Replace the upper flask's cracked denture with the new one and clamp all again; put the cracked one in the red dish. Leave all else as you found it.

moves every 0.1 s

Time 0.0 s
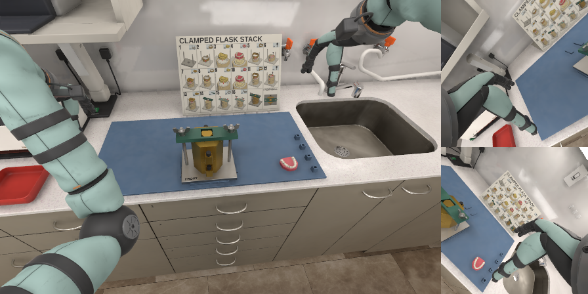C546 R551553350500600500480500598081t513490603i518589604m503590605e615536291 L426575340500600500520500402081t513510603i518411604m503410605e454590286

R499498498 L499499498
R499495498e500494499 L499495498e495498499
R499487498e500482495 L499487498e492491498
R499479497501500500500e500474494 L499479498501500500500e490484496
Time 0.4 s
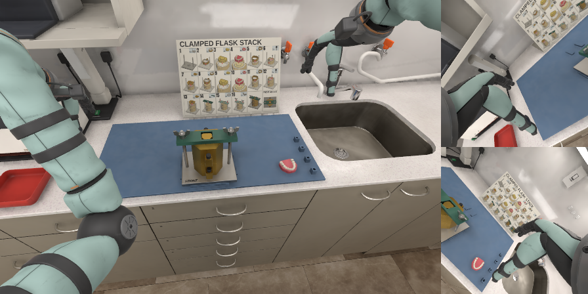C545 R551552351500600500480500598081t513490603i518589604m503590605e615536291 L426574341500600500520500402081t513510603i518411604m503410605e453591286

R499477497e500473495 L499477497e488482495
R499480498e499476497 L499481497e487484494
R499488500e499484499 L499489499e488491496
Re499494500 L499497501e492497498
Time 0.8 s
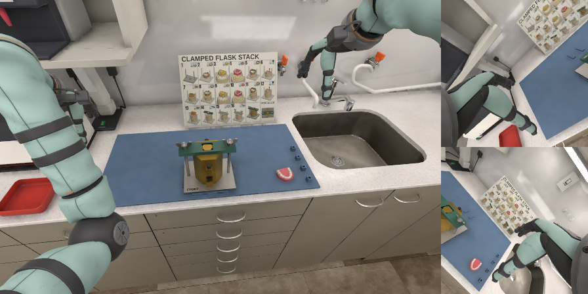C544 R550554354500600501480499598081t513490603i518589604m503590605e614533293 L425576344499600500520500402081t513510603i518411604m503410605e448592288

R499500501 L499501501499500499500e497501500
Le499500501
hold
R499497497500500500500
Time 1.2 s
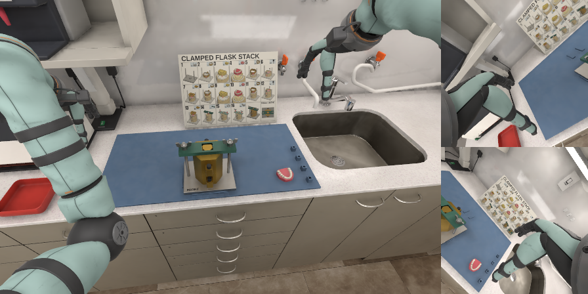C544 R550554354500600500480500598081t513490603i518589604m503590605e614533292 L425576344500600499520499402081t513510603i518411604m503410605e447592287

R497499497t500504501i500496501m500496500 L502498498501501500500t500496501i500504501m500504500
R491504501500498500500t500510501i500490501m500490500 L508501503501503500500t500490501i500510501m500510500
R483510505500496500500t500511501i500488501m500488500 L517505509501506500500t500489501i500512501m500512500e483507497
R474517510500494500500t500513500i500488500m500488500 L527508516501510500500t500487500i500512500m500512500e468509496
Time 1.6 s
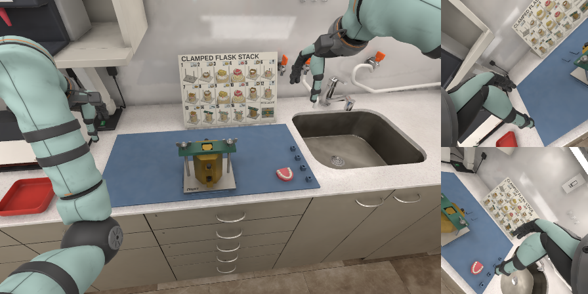C544 R545558356500600500476500597067t513499605i518578606m503580605e612535296 L431577348499600501514501401067t513501605i518422606m503420605e444594287

R468522513501493500500t500511500i500490500m500488500 L534511520501513499500t500489500i500510500m500512500e460505497
R465525513501493500500t500504500i500498500m500499500 L538513522501514499500t500496500i500502500m500501500e460498499
R463526512501492501500t500502500i500500499m500499500 L540513522501514499500t500498500i500501500m500501500e466491502
R463526513502491501500t500501500i500501500m500499500 L541512521502514498500t500499500m500501500e473485504
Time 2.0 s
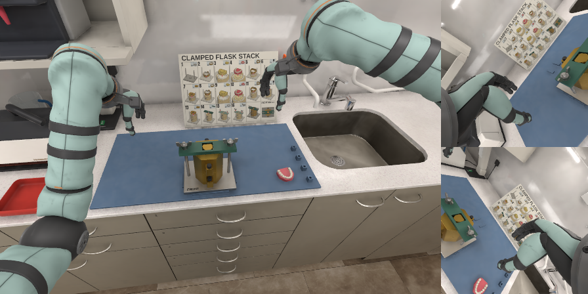C544 R530569363499600500464499593055t513506605i518573605m503574605e604542305 L449583357499600501493501400055t513494605i518427606m503426605e429593286

R464526513502492501500t500508500i500495500m500496500 L541513521502515498500t500492500i500505500m500504500e484483506
R463526513501492501500t500501500i500498500m500499500 L541512522502515498500t500486499i500509500m500506500e494481509
R463527513501492500500t500501500m500499500 L540512522502514498500t500499500i500502500m500503500e504483510
R463527514502492500500i500499500m500498500 L538512521502514498500m500501500e508482511
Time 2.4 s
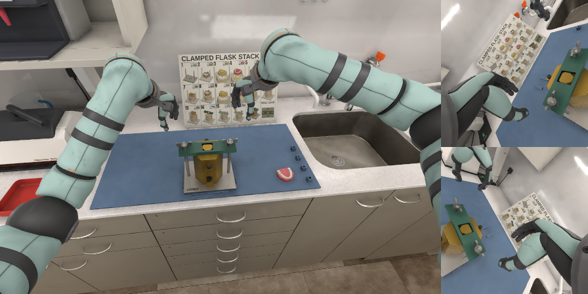C544 R513582369499600501453499588050t513509605i518571605m503572605e591552314 L467590368500600502472502404042t513486604i518433606m503431605e427585290

R464526513502492501500i500499500 L531512517502512499500e507485509
R467525511501492501500 L517513510502507499500i500499500e501491504
R473522509501494501500 L507511503e496497501
R484517504502497501500 L501505499
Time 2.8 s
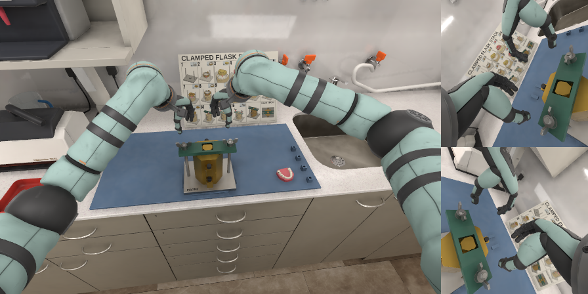C544 R501592374499600501444498583049t513509605i518570605m504570605e579560319 L474596372501600503463503407048t513491605i518430606m503430605e427580292

R494513500
R499505499501499500500
hold
L500498499
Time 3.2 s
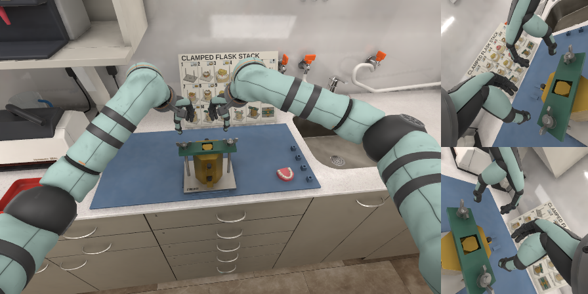C544 R500596375498600503443497582049t513509605i518570605m504570605e578563319 L474596372502600504463504407048t513491605i518431606m503430605e427581292

hold
hold
hold
R499497498 L499497497
R499496497
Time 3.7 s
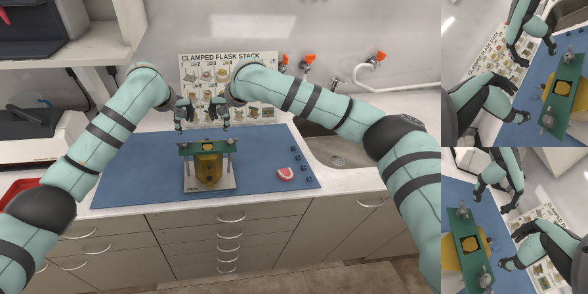C544 R500595375498600503443497582049t513509605i518570605m504570605e578563319 L474595372502600504463504407048t513491605i518431606m503430605e427581292

hold
L499498498
hold
hold
R501507501 L500506500
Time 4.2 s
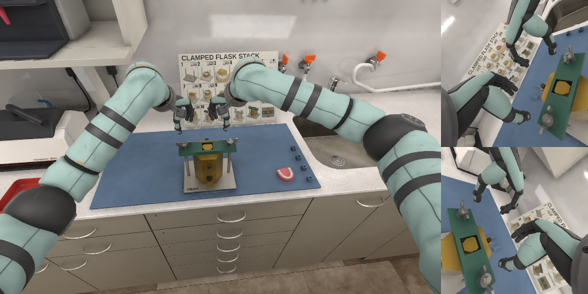C544 R500596375498600503443497582049t513509605i518570605m504570605e579563319 L474596372502600504463504407048t513491605i518431606m503430605e427581292

R501515502500501500500 L500514501500501500500
R500517501 L499516500
R498514498 L498514498
R495509494 L495509494
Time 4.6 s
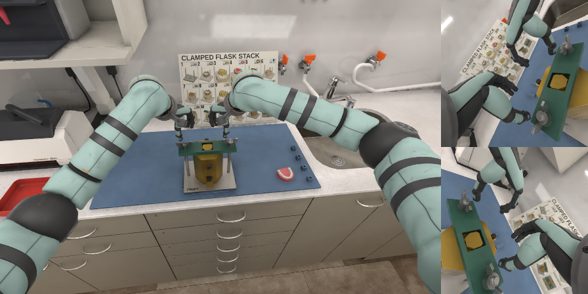C544 R500603375498600502444497583049t513509605i518570605m504570605e578567318 L474603372502600504462504407048t513491605i518431606m503430605e427584290

R493504490 L493504490
R493500486 L493501486
R496498483 L496499483
R504499481 L503499482
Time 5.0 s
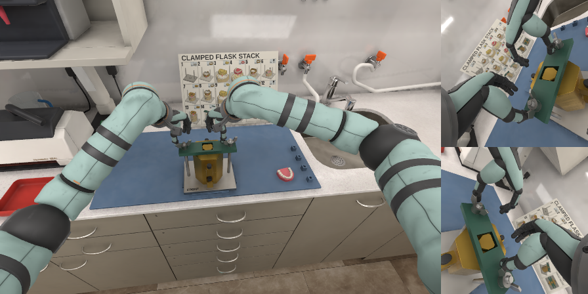C544 R498604369498600503444497583047t511511605i518570605m504570605e579568317 L472604366502600504463504407046t512489605i518431606m503430605e423588287

R512499481 L510498482
R520499487 L519498486t501503500
R525499497t502497500 L524498494
R523499511t500496500 L524498509t503503500e517488510
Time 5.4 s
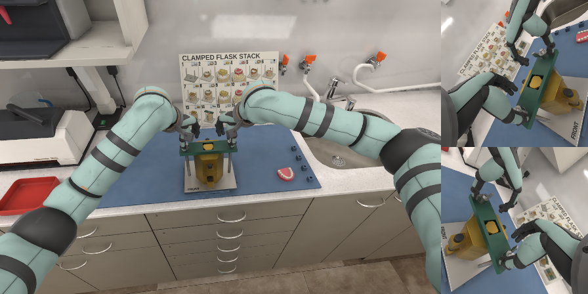C544 R507604367498600503444497583047t516511605i518570605m504570605e587567315 L480604363502600504462504407050t510493604i518431606m503430605e426590287

R516499524 L519498521e514476515
R500499528 L504498527t504498500e508476513
R483499525t495501499 L486499526t503495500
R472499510t495504500 L474499513t501493500
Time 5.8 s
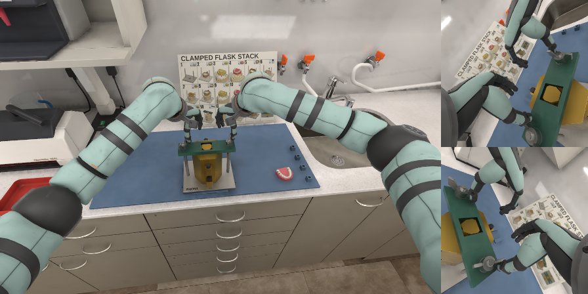C544 R503604377498600502444497583054t512504604i518570605m504570605e581567317 L478604374501600503463503407052t516494604i518431606m503430605e428581293

R469498491t497506500 L469499497t499493500
R479497475t500506500 L475498480t497495500
R494497467t503505500 L487499470t495498500
R513498472t505503500 L506499470t495501500
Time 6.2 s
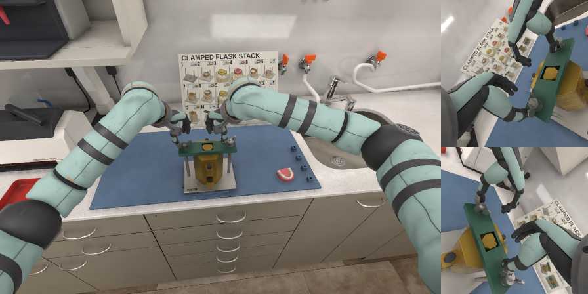C544 R499604367499600503444497583045t509512604i518570605m504570605e580567317 L472604365502600504463504407043t513486604i518431606m503430605e421585288

R527499483t505500500 L522499477t497503500
R530500502t504498500 L529498494t499505500
R525500519t502496501 L529499510t502505500
R509500527t499496501 L518499522t505503501
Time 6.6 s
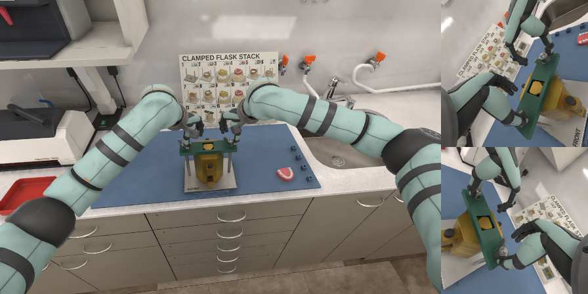C544 R508604371498600503444497583050t519508604i518570605m504570605e588567315 L482604366501600504462504407052t509495604i518431606m503430605e426586290

R493500529t495499500 L502499528t506498501
R477499518t494503500 L484499523
R468499501t496506500 L472499512t501494500
R474498482t498506500 L470498494t499494500
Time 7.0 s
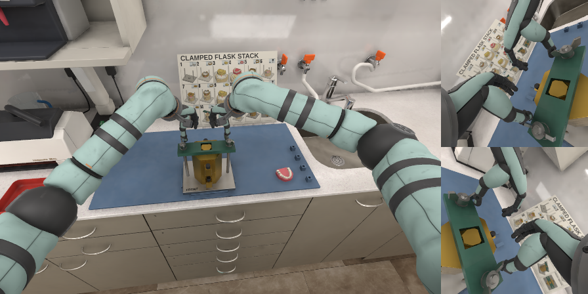C544 R499604375498600502444497583050t510507604i518570605m504570605e577567318 L475604373501600503463503407049t516491605i518431606m503430605e426581291

R486497469t501506500 L475498478t497496500
R504497468t503504500 L491498470
R521498476t504500500 L508498469t497502500
R529499493t504497500 L523499480
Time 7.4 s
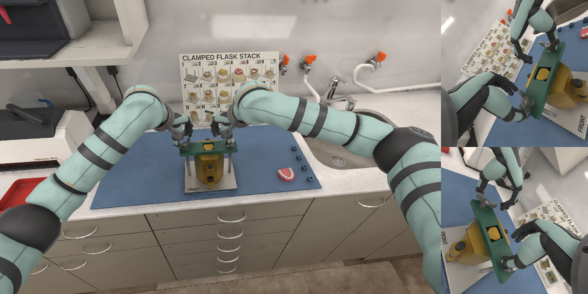C544 R504604365499600503444497583043t513514604i518570605m504570605e585568316 L475604363502600504463505407045t512488605i518431606m503430605e421587287

R529499511t502496500 L531499496t500504499
R517499525t500496500 L527499513
R501500531t497496500 L516499525t503502500
R483499524t495500500 L498499528t504498500
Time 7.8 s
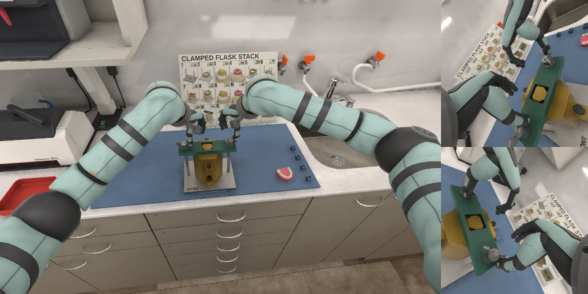C544 R507604376498600502444497583052t515505604i518570605m504570605e584567316 L482604370501600503462503407053t512495604i518431606m503430605e427584292

R471499510t495503500 L482499523t502496500
R470498491t498504500 L471498508t500495500
R478498475t500505500 L469498491t498495500
R494497468t503504500 L479498477t497497500
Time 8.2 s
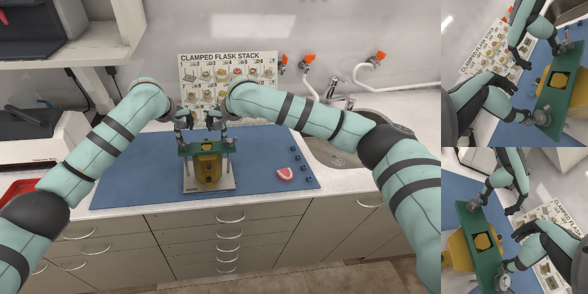C544 R497604370498600502444497583047t509511604i518570605m504570605e577568317 L472604371501600504463504407046t515488604i518431606m503430605e424582290

R512497470 L493498468t497500500
R526498484t504499501 L511498472t498502500
R531498501t503497501 L525499482
R523499518t501496500 L529499499t500503501
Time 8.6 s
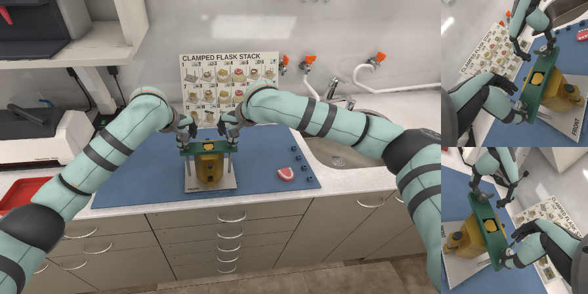C544 R508604368498600503444496583046t516511605i518570605m504570605e588567315 L478604363502600504462504407047t509490604i518431606m503430605e422587288

R509500529 L526499515t502503501
R491500528t495498500 L513499525t504501501
R476499519 L497499529t505497500
R470499501t496504500 L480499520t502495500
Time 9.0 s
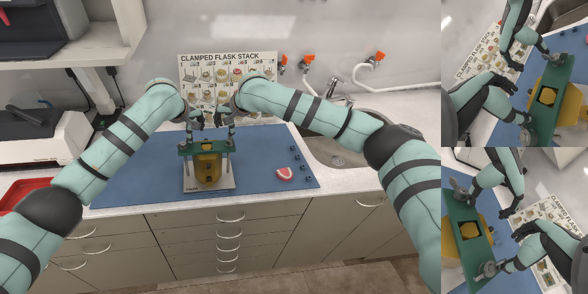C544 R502604377498600502444497583052t511505604i518570605m504570605e579567317 L480604373501600503462503407051t515494605i518431606m503430605e428581292

R472498483t499506500 L470498506t500495500
R486497471t501505500 L471498488t498496500
R502497467t504504500 L479498475t497498500
R519497477t503501500 L496498470t496500500
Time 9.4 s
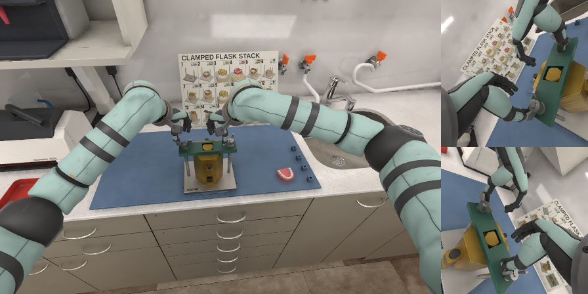C544 R499604367498600503444497583047t511510604i518570605m504570605e581568316 L472604369502600504463504407045t514487605i518431606m503430605e421584288

R529498492t502499500 L512498473t497502500
R525499507 L520499486t499502500
R515500516 L521499498t500502500
R505500513 L514499503
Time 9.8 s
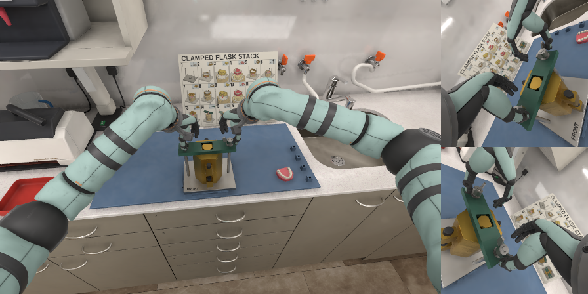C544 R508604369498600503444497583048t513510604i518570605m504570605e587567315 L478604363501600504463504407047t512490605i518431606m503430605e422587289

hold
R497496487499500499500 L489497492498500500500
R497494473498500498500 L478495485497500501500
R498495479498500498500 L484495487
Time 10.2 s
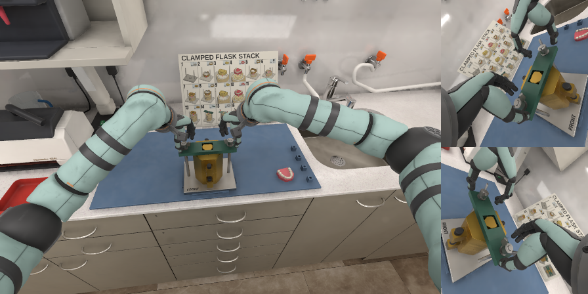C544 R508603364500600501444499583048t513510604i518570605m504570605e589566314 L475603360501600501463501407047t512490605i518431606m503430605e420587287

R499497492
hold
hold
hold
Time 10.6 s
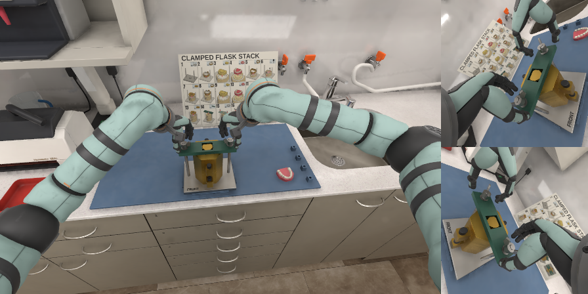C544 R508603364500600500444500583048t513510604i518570605m504570605e589566314 L474603360500600501463501407047t512490605i518431606m503430605e419587287

hold
Rt500506500i500494500m500494500 Lt500495500i500505500m500506500
Rt500511500i500489500m500489500 Lt500489500i500511500m500511500
Rt500512500i500488500m500488500 Lt500489500i500512500m500512500
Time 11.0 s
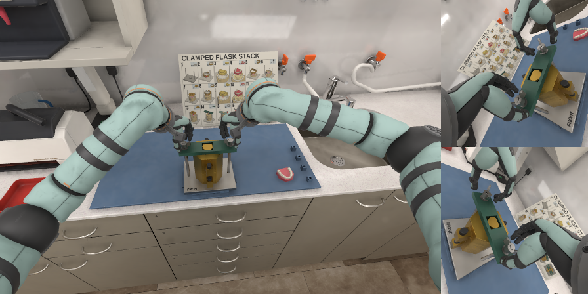C544 R508603364500600500444500583034t513516605i518563605m504563606e589566314 L474603360500600501462501407035t512484605i518437606m503437605e419587287

Rt500511500i500488500m500488500 Lt500489500i500513500m500512500
Rt500510500i500488500m500488500 Lt500488500i500512500m500512500
Rt500509500i500495500m500494500 Li500507500m500506500
Rt500503500i500494500m500494500 Lt500495500i500505500m500505500
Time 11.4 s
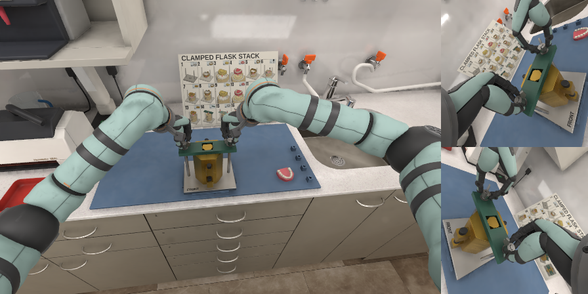C544 R508603364500600500444500583014t513526605i518553606m503552606e589566314 L474603360500600501463501407014t512474605i518448606m503448606e419587287

Rt500501499i500497499m500498499 Lt500497499i500505499m500502499
Rt501506497i500493498m500496498 Lt501491497i499508497m500504498
Rt501513495i499490496m500495497 Lt502486495i499511496m500505497
Rt502514496 L499498498t501487495m500504498
R499496498t501514496i499490497m500495498 L499497498t501485495i500511496m500504498
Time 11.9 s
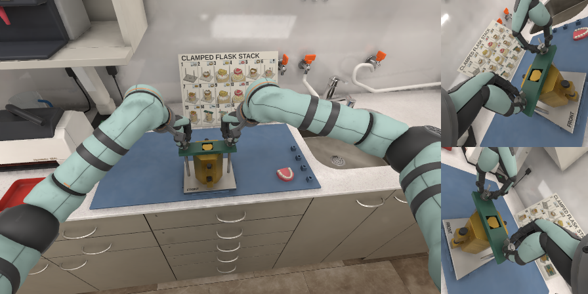C544 R508603364500600500444500583012t513526604i518550605m503550605e589566314 L474603360500600501462501407012t513473605i518449606m503449605e419587287

L499496498m500505498
R500496498t500511497i500492498m500496499 L499496498
Rt500509498i500494498 L499496499t501491497i499508497m501504498
R500497498t500508498 L499496499
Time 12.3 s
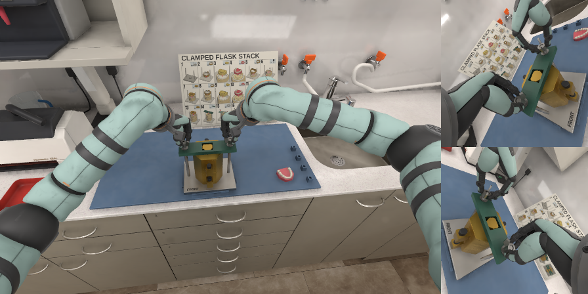C544 R508602364500600500444500583012t513527604i518550606m503551606e589565314 L474602360500600501462501407011t512472604i519450606m503449605e419586287

R500495498i499493497m501496498 L499495498
R499493498 L499494498t502490497m500504499
R499491498 L500491498t502488496i499509497
R500489498 L500488498
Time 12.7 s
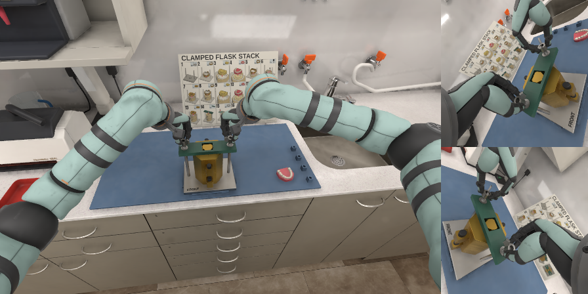C544 R508600363500600500444500583012t513526604i517550605m504550605e589564314 L474600360500600501462501407012t512473604i519450605m503449605e419585288

R502486498t501509497i500494498 L498485498
R506485498 L496482497
R516490497 L488485494m501505498
R529499494500499500500 L472494488
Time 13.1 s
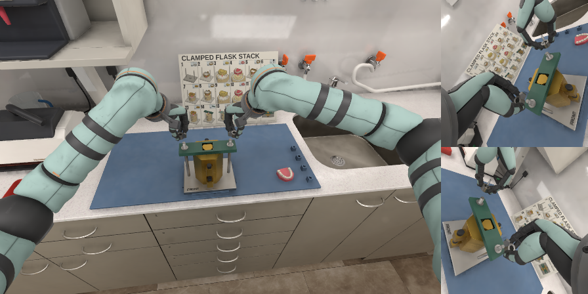C544 R512596363500600500444500583012t513526604i518550605m504550605e592561313 L472594359500600501463501407011t512473604i519450605m503449605e417582288

R532514493 L466510485500501500500
R526530493t501510497i499494498 L471529487t503486496i498510497
R519540495 L479542490t503485495i498510496
R513545497 L485547493499500500500
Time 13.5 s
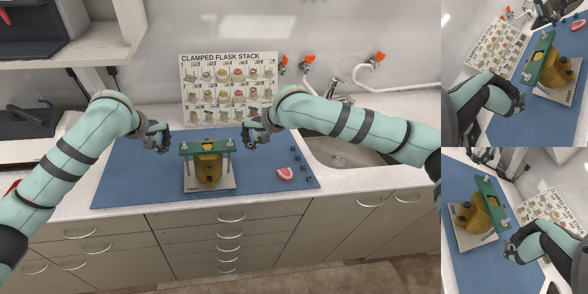C544 R523608361500600500443500582012t513526604i517550605m504550605e602566306 L459606354501600501462501408011t513473604i518450606m504449605e407591280

R511546498 L488549495
R510546497 L489549495t502490497i500507497m500504498
R508545497 L492547495i500507498e504523481
R505542497t501511497i500493498 L495545496500501500500
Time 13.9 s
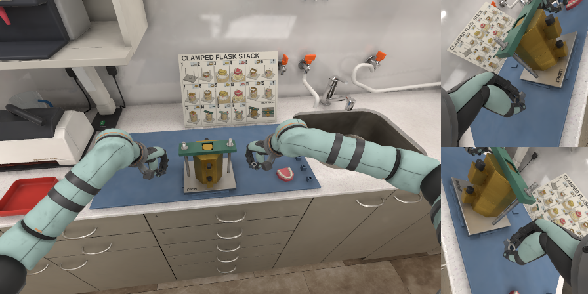C544 R528629360500600500443501582012t513526604i517550605m504550605e603577301 L455628352501600500462500408012t513473604i518450605m504449605e407602270

R501534498t502513496i500492497m500495498 L497538498t501488496i499508497
R500524499t502514496i500491497 L499527499t501487496i499510497m500504498
R500513499 L500514499t501485495i499511496m500505498
R499504499t501509498i499494499m500496499 L499505498t501487496i499509497m500504498
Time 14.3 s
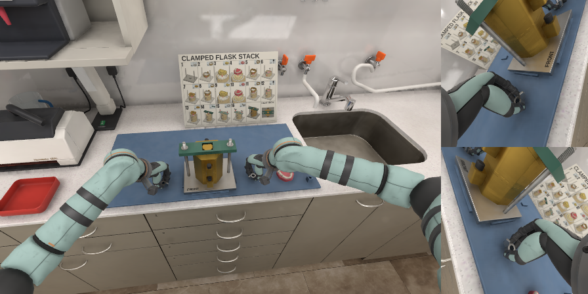C544 R528641360500600500443500582011t513526604i518550605m503550605e602583300 L454641352501600500461500408011t513473604i518450605m503449605e409606267

Ri499494498 Lt501490497i499507498m500503499
Lt502489497i499508498m500504499
Lt502487496i500509497
Rt500505499i500497499m500498499 Lt501494498i500505498m500502499
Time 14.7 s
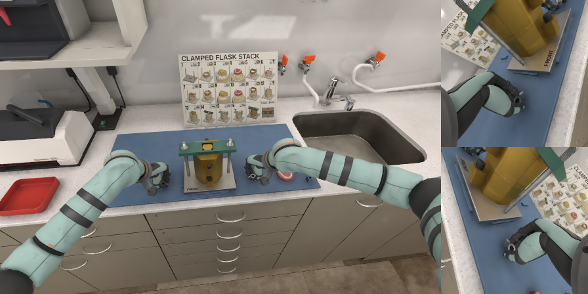C544 R528641360500600500443500582012t513526604i517550605m503550606e601584300 L454641352500600500461500408012t513473604i518449606m503449605e409606267

R500498499t500501500i500500501m500501500 L500498499t499500500i500500499m500500499
R500497499t500499500i500501500 Lt500501500i499499500m500499500
Rt500499500i500502500m500502500 L500498499t500501500i499498500m500498500
R500493499t500498500i500502500m500502500 L499493499t500502500i500498500m500497500
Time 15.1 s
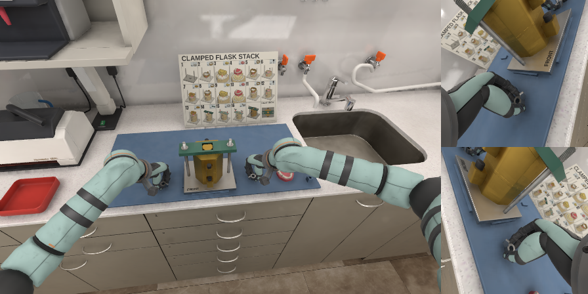C544 R528641360500600500443500582015t512524605i518551606m503551606e602583300 L454641352500600500461500408015t512475604i518448606m503448605e409606267

R499485498t500497500i500503500m500503500 L499485499t500502500i500497500m500497500
R498474498t500492500i500509500m500509500 L498474500501499500500t500508500i500491500m500492500
R497462499t500487500i500514500m500514500e503478508 L495463501500497500500t500509500i500490500m500490500
R495454499500501500500t500483500i500518500m500516500 L490456502500494500500
